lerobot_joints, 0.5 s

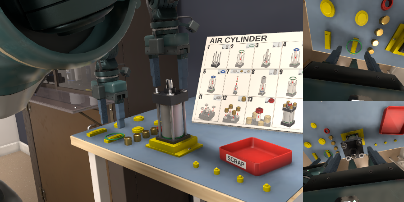R joints 108 6 -110 86 -71 75 -107, 449 29 172, 1 0 -100, 1 -100 0, 82. L joints 81 54 -99 117 -103 78 -114, 387 212 56, 0 1 -100, 1 -100 -1, 70. Torso joints 412. Base. Camera -113 -530 310, 65 73 -22, 73 -68 -8
{"right_j1.pos": 107.8, "right_j2.pos": 6.3, "right_j3.pos": -109.7, "right_j4.pos": 85.8, "right_j5.pos": -70.9, "right_j6.pos": 74.6, "right_j7.pos": -106.8, "right_grip.pos": 75, "left_j1.pos": 80.8, "left_j2.pos": 53.7, "left_j3.pos": -99.0, "left_j4.pos": 117.2, "left_j5.pos": -102.9, "left_j6.pos": 78.5, "left_j7.pos": -114.0, "left_grip.pos": 64, "t1.pos": 412.1, "forward.pos": 0.0, "left.pos": 0.0, "turn_left.pos": 0.0}

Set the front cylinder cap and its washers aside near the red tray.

{"right_j1.pos": 104.4, "right_j2.pos": 5.7, "right_j3.pos": -111.8, "right_j4.pos": 85.9, "right_j5.pos": -74.0, "right_j6.pos": 71.4, "right_j7.pos": -105.7, "right_grip.pos": 75, "left_j1.pos": 80.8, "left_j2.pos": 53.7, "left_j3.pos": -99.0, "left_j4.pos": 117.2, "left_j5.pos": -102.9, "left_j6.pos": 78.5, "left_j7.pos": -114.0, "left_grip.pos": 64, "t1.pos": 412.2, "forward.pos": 0.0, "left.pos": 0.0, "turn_left.pos": 0.0}
